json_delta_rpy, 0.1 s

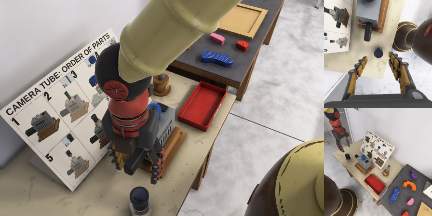R 434 197 216, 0 0 -100, -93 -37 0, 72. Camera 213 402 756, 39 -53 -75, -80 -60 0

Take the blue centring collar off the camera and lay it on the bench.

{"arm": {"position": {"x": 9.8, "y": -19.4, "z": 7.8}, "rotation": {"roll": 0.2, "pitch": -0.1, "yaw": -1.6}, "grip": 0.42}}
